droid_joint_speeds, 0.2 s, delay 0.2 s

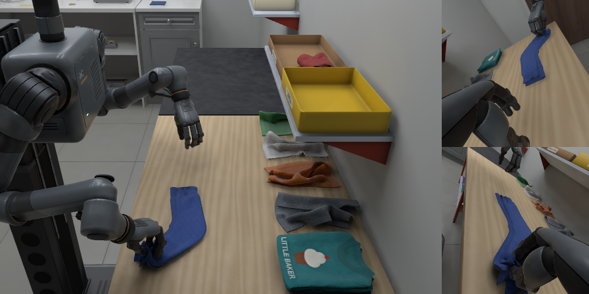R joints -36 14 20 140 60 -86 -54, 299 -320 30, 4 4 -100, 67 74 5, 0, tips 17 43 121, 25 58 124, 6 62 125, -13 54 121. L joints -12 27 -14 144 44 -88 -24, 374 142 91, 0 0 -100, -48 87 0, 46, tips 17 -15 124, 26 -78 125, 6 -78 125, -15 -79 121. Torso joints 681. Base. Camera 477 -1061 782, 1 86 -51, 100 -1 0

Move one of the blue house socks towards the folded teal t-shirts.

[0.24, 0.18, -0.08, 0.10, 0.04, -0.20, 0.25, 1.00, 0.000, 0.000, 0.000, 0.000, 0.000, 0.000, 0.000, 0.000, 0.000, 0.000, 0.000, 0.000, 0.00, 0.00, -0.01, 0.00, -0.01, 0.00, 0.00, 0.52, 0.000, 0.000, 0.000, 0.000, 0.000, 0.000, 0.000, 0.000, 0.000, 0.000, 0.000, 0.000, 0.000, 0.000, 0.000, 0.00]
